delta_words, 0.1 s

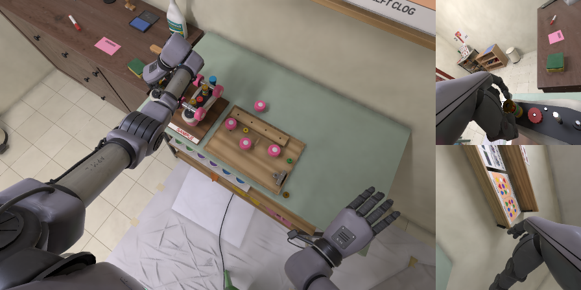R 369 570 44, 82 44 37, 18 -80 57, 96, tips 15 -12 123, 26 105 124, 5 106 125, -16 106 122, -40 102 103. L -235 712 537, 0 100 0, 100 0 5, 17, tips 15 -24 108, 23 -68 109, 5 -43 74, -11 -40 66, -27 -38 59. Base. Head 33 69. Camera 869, 0 93 36, 100 0 0

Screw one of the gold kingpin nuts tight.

R right 0m500500500r500500500 L right 1 away 1 tipaway 0 close 7t500495500i500505500m500500500r500500500l499500499 B500500500 E499500
